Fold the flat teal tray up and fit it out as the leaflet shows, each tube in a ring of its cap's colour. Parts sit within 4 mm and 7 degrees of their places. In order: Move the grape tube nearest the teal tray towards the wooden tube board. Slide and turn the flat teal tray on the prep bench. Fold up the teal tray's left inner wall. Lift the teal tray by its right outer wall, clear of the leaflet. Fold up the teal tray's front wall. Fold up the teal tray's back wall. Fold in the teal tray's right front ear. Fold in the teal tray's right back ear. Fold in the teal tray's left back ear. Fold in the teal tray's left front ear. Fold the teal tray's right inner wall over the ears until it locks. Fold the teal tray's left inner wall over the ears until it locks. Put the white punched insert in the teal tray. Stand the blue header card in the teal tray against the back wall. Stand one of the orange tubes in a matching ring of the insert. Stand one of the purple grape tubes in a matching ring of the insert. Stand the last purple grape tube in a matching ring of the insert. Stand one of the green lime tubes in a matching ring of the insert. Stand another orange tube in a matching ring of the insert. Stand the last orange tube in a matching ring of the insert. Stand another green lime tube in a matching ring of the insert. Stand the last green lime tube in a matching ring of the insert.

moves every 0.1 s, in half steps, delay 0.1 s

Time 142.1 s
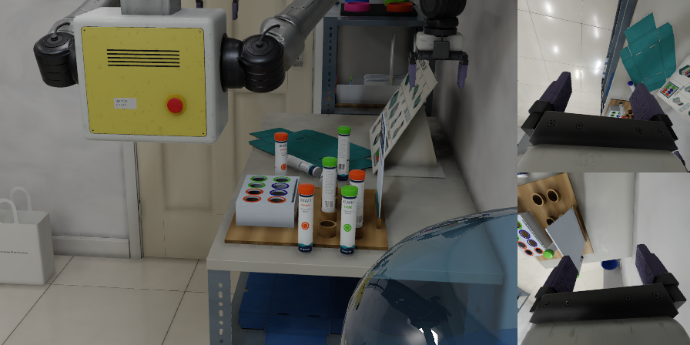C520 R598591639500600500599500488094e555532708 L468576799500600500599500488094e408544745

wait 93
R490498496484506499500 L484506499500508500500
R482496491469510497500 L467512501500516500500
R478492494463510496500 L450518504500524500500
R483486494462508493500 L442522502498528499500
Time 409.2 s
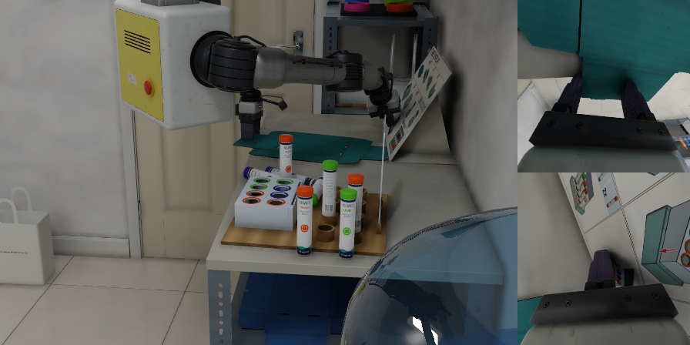C520 R604657798538582543592473471000e554598704 L492668793498599489473489404063e426595835

L491514469
L491514469491498506500
L491512469
L491514466
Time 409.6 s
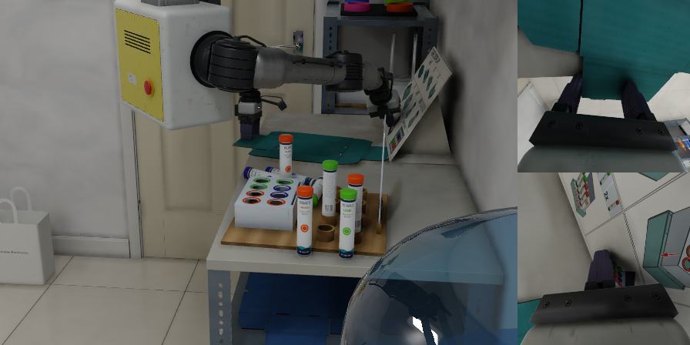C520 R604657798538582543592473471000e554598705 L492667792498599488475488404063e426595835

L491514466491498504500
L491514466
L491514466490498505500
L491514466
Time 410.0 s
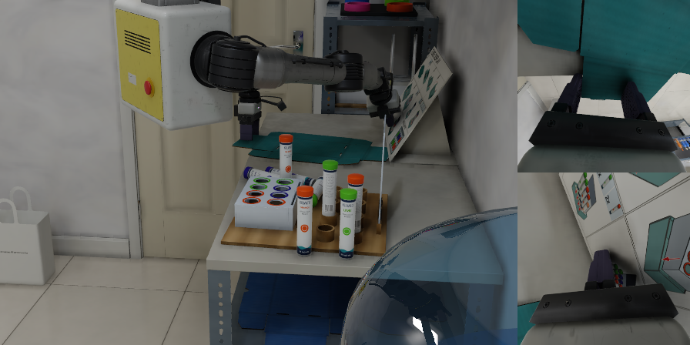C520 R604657798538582543592473471000e554598704 L492668791498599488476488404064e426595835

L491514466
L491514466490498505500
L489514465
L489514465
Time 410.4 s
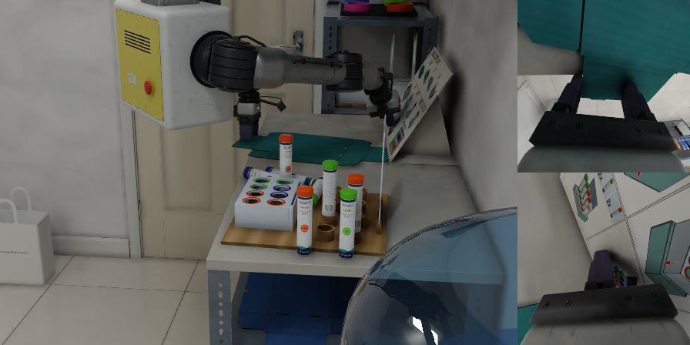C520 R604657798538582543592473471000e554598704 L491667790498599488477488403064e426596835

L489514465491498506500
L491514466
L492514464490498505500
L490514463490498505500
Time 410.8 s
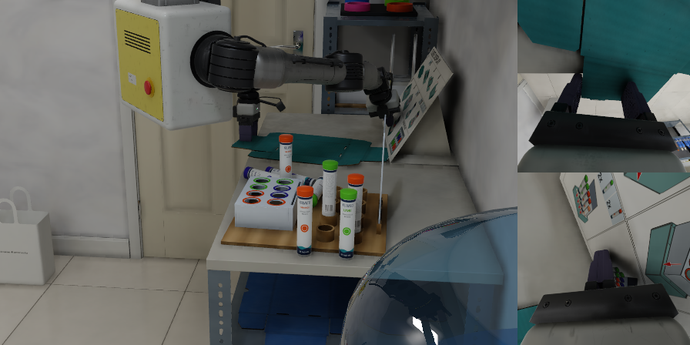C520 R603657798538582543592473471000e554598704 L491667788498599488478488403064e427596835

L490514463490498505500
hold
hold
hold
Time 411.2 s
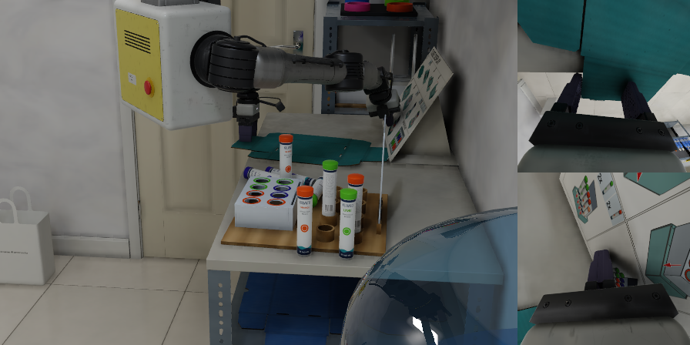C520 R603657798538582543592473471000e555598704 L490667787499599487479487403064e427596835

hold
hold
hold
hold
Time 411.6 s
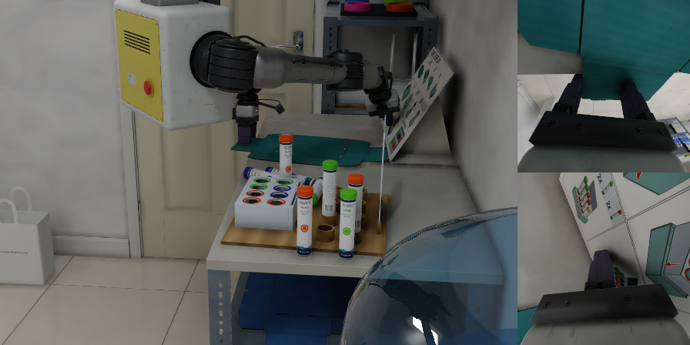C520 R603656797538582543592473471000e555597704 L490669785497599484479484404062e427597835

hold
hold
hold
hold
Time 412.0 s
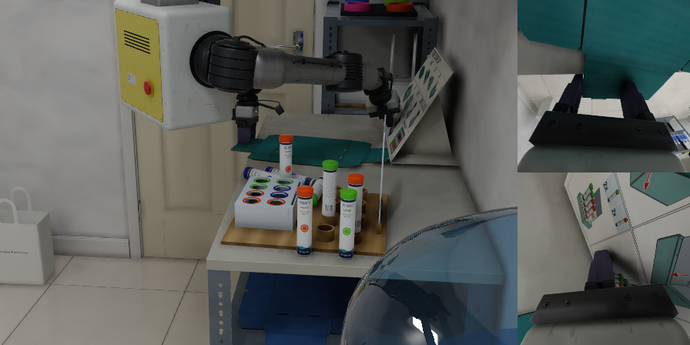C520 R603657797538582543592473471000e554598705 L489669785497599484479483404062e427597835

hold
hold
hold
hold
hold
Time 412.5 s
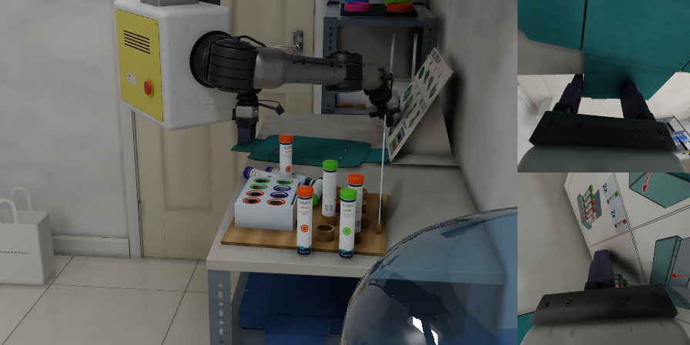C520 R603657797538582543592473471000e554598704 L489669785497599484479484404062e427597835

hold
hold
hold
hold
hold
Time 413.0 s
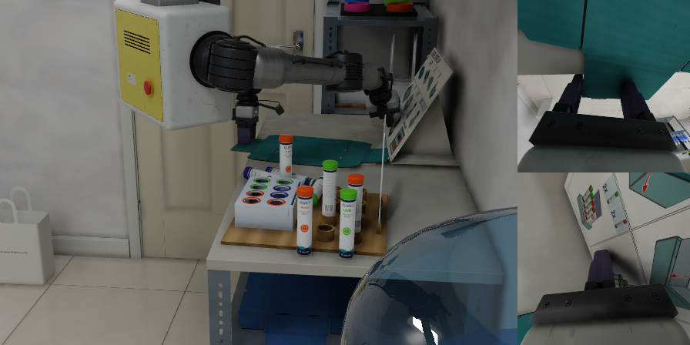C520 R603657797538582543592473471000e554598704 L489669785497599483479483404062e427597835

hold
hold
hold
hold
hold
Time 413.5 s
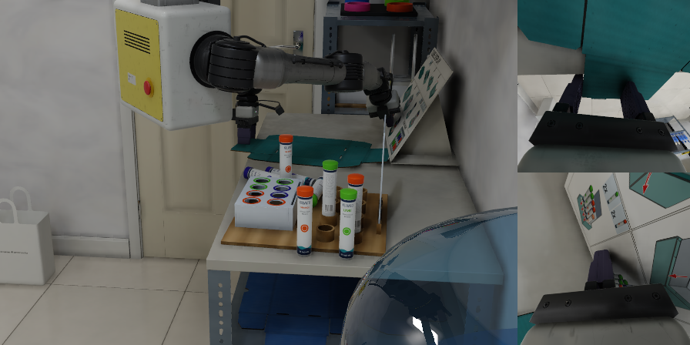C520 R603657797538582543592473471000e554598704 L489669784496599484479483404061e427597835

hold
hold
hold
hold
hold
